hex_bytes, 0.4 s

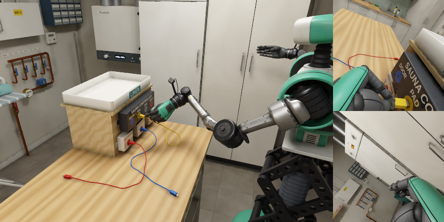R 605 257 1468, -100 1 -2, -2 2 100, 96, tips 15 -12 123, 21 106 124, 4 106 125, -13 107 122, -28 104 102. L -88 504 1015, -83 51 24, 25 -6 97, 0, tips 12 -42 125, 17 -49 125, 7 -45 64, -11 -43 56, -22 -42 51. Base. Camera 1540, 1 43 91, 100 -1 0

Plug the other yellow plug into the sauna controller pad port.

8037F97F8800800800000800800800800800800800800800800800800800800800802809810800800800FFF7F387C8377E778084380080881780280F82480980D812800800800
